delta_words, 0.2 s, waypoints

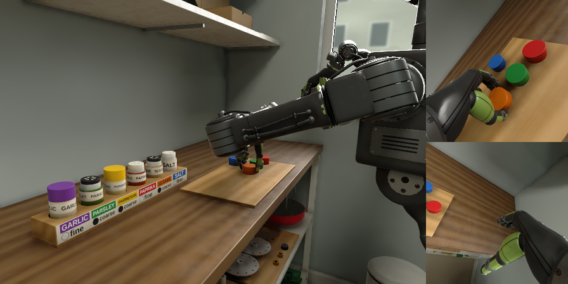R 427 78 1246, 1 100 0, -70 0 71, 96, tips 15 -12 123, 21 106 124, 4 106 125, -13 107 122, -28 104 102. L 136 302 1021, 0 100 0, 63 0 -78, 49, tips 15 -13 124, 24 -77 125, 6 -77 126, -10 -40 66, -21 -39 59. Base. Camera 333, 0 21 98, 100 -2 0

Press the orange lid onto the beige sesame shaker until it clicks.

R right 0 tipaway 0 L left 5 up 14 near 2 close 19t503469493i499515497m500513495r500499497l500500498
